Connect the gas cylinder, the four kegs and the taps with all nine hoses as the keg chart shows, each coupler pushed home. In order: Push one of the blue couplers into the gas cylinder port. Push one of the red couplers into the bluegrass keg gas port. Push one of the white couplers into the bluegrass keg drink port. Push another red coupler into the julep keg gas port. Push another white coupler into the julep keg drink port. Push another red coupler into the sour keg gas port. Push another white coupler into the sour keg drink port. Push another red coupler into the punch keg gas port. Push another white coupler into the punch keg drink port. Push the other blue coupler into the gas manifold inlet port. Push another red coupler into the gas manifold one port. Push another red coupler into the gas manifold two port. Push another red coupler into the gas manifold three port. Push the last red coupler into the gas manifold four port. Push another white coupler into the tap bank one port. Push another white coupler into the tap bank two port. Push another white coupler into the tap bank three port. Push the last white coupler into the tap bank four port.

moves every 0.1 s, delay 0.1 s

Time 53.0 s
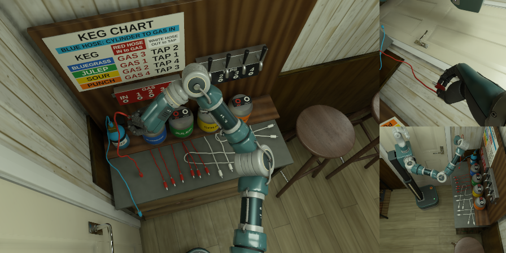C565 R460668335416547528480521404011t516535624i524561625m506560624r490544555l478542551e548691308

hold
hold
hold
hold
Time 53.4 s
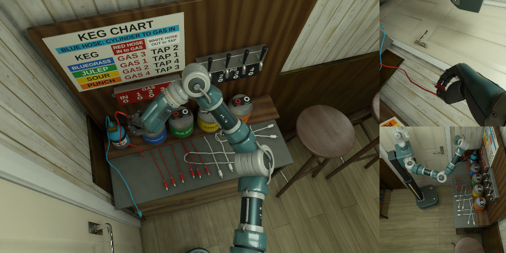C565 R460668335416547528480521404011t516535624i524561625m506560624r490544555l478542551e548691308

hold
hold
hold
hold
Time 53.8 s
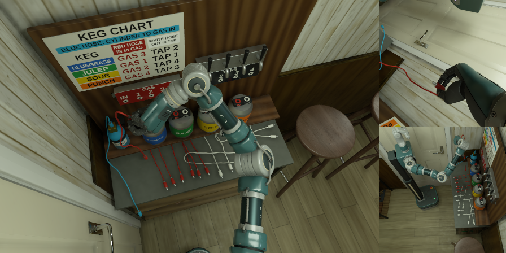C565 R460668335416547528480521404011t516535624i524561625m506560624r490544555l478542551e548691308

hold
hold
hold
hold
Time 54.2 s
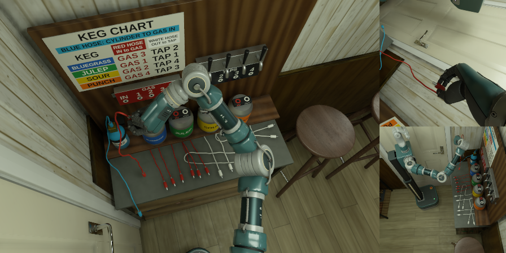C565 R460668335416547528480521404011t516535624i524561625m506560624r490544555l478542551e548691308

hold
hold
hold
hold
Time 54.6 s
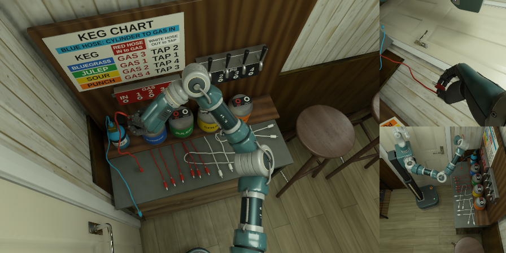C565 R460668335416547528480521404011t516535624i524561625m506560624r490544555l478542551e548691308

hold
hold
hold
hold
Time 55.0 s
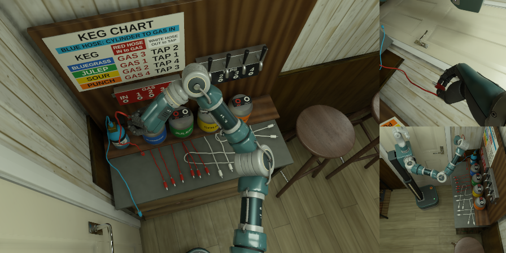C565 R460668335416547528480521404011t516535624i524561625m506560624r490544555l478542551e548691308

hold
hold
hold
hold
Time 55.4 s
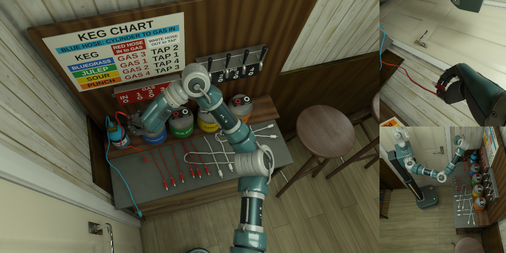C565 R460668335416547528480521404011t516535624i524561625m506560624r490544555l478542551e548691308

hold
hold
hold
R505499484502498501500t502516494i498494498
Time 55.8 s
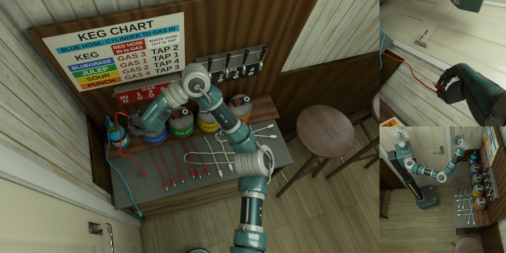C565 R460668335416547528480521404011t516535624i524561625m506560624r490544555l478542551e548691308

R510498470504497503500
R515499458505496504500t501515494i499495498e525516494
R518500453506496505500t501516494i499494498e526516493
R518503450506495505500t501518493i499492498m499491496
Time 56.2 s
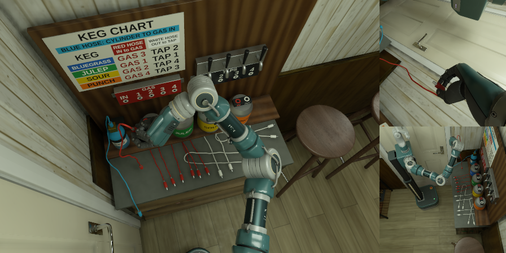C565 R465668321413541527483527405011t517535623i523562625m506560624r490544555l478542551e558696306

R518506450506495506500t501519492i499491497m499490495
R517510450505494506500
R517514451505494506500t501520492i499490497m500489495
R516520454505495506500
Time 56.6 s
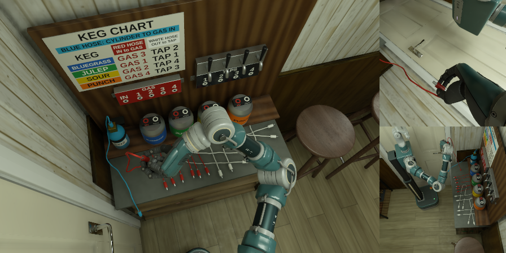C565 R472671301408532524488534407010t517536623i523562625m506560624r490544555l478542551e571702300

R516526457505495506500
R514534463504496506500
R511540469503496506500
R508545478502497505500
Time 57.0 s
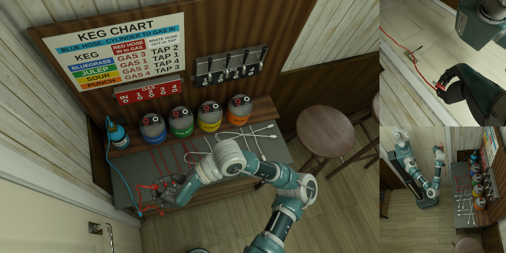C565 R478687284404521520490539408010t517535623i523561625m507559624r490544555l478542551e588708287

R505548486501498504500t499515495i499493498m499492497e541493461
R502550494499499503500t499513496i500494499m499493497e534485466
R500552499499499503500e524485474
R498552505499500503500t500516494i499493498m499491496e513496483
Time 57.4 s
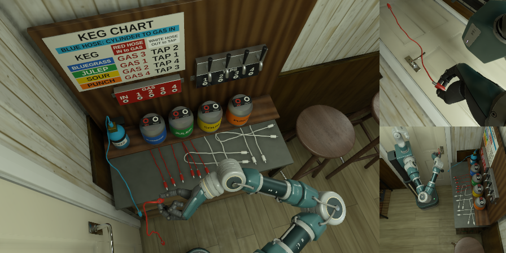C565 R479708282403517518489538408011t516535624i524561626m506560624r490544555l478542551e601704274

R496552509498501503500t500519493i499493497
R494549515497502503500t501521492i498492497m499489495
R493547520497503503500i499492497
R491542527497505503500
